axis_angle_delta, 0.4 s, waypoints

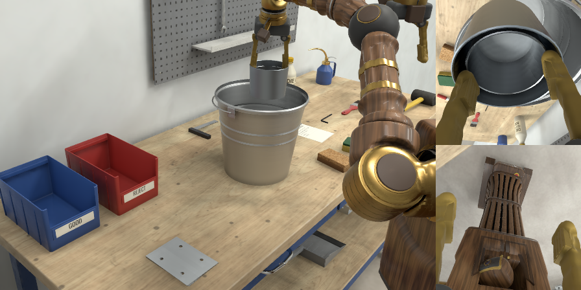R 426 63 445, 0 0 -100, 0 -100 0, 100. L 594 328 379, 19 -4 -98, 17 99 -1, 68. Camera -547 551 714, 89 -7 -45, -7 -100 2

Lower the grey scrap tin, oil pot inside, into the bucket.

right position: 0.0 0.0 0.0
left position: 4.1 -1.7 -3.4; rotation: 0.05 -0.05 1.00 5.3; gripper: 8.6
